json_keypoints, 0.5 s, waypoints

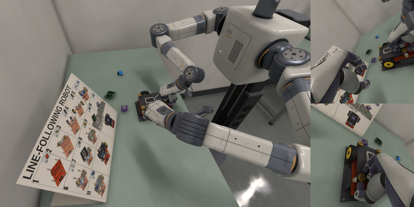R 436 46 70, 0 0 -100, 92 -40 0, 15, tips 17 26 107, 17 69 108, 6 43 74, -10 40 64, -21 39 59. L 537 209 188, 13 -32 -94, -36 87 -34, 26, tips 15 -26 125, 24 -67 125, 7 -67 126, -10 -40 66, -21 -39 60. Base. Camera 646 549 657, -20 -65 -73, -97 25 4
{"right": {"points": [435.6, 46.3, 190.1, 419.7, 53.3, 70.1, 452.1, 39.2, 70.2], "thumb": [17.0, 25.7, 106.6], "index": [17.5, 68.9, 108.0], "middle": [6.2, 43.3, 73.8], "ring": [-9.5, 40.3, 64.0], "little": [-21.3, 38.9, 59.3]}, "left": {"points": [521.4, 247.0, 300.3, 528.8, 228.8, 179.8, 545.2, 189.1, 195.4], "thumb": [15.5, -26.2, 124.6], "index": [23.9, -67.1, 125.1], "middle": [6.7, -66.9, 125.5], "ring": [-9.8, -40.4, 65.7], "little": [-21.4, -38.7, 59.8]}, "base": [0.0, 0.0, 0.000]}

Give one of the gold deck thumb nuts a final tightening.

{"right": {"points": [466.8, 47.0, 219.1, 448.4, 48.6, 99.2, 484.1, 44.9, 99.1], "thumb": [17.1, 25.7, 106.6], "index": [17.1, 69.0, 108.3], "middle": [6.2, 43.3, 74.5], "ring": [-9.6, 40.4, 65.3], "little": [-21.2, 38.8, 59.5]}, "left": {"points": [521.4, 246.9, 300.3, 528.8, 228.7, 179.8, 545.1, 189.1, 195.4], "thumb": [15.4, -26.4, 124.5], "index": [23.9, -67.0, 125.1], "middle": [6.7, -66.7, 125.4], "ring": [-9.8, -40.4, 65.2], "little": [-21.0, -39.2, 59.5]}, "base": [0.0, 0.1, 0.000]}
